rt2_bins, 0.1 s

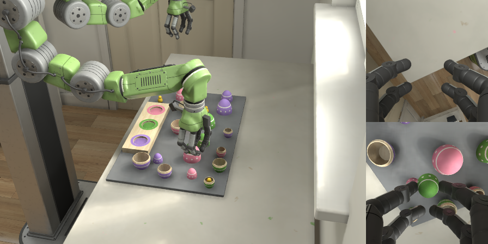R 559 -182 96, -1 1 -100, 41 91 1, 25, tips 18 -18 147, 18 22 147, -18 10 144, -18 -10 144. L 342 513 156, 1 0 -100, -49 -87 0, 43, tips 18 30 147, 18 -29 146, -18 -29 146, -18 29 146. Base. Camera 800 -1234 946, -21 79 -57, 97 23 -3

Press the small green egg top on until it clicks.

0 142 115 128 129 128 132 235 128 128 128 128 128 128 128 128 128 128 128 128 128 128 128 128 128 128 166 128 128 128 128 128 128 128 128 128 128 128 128 128 128 128
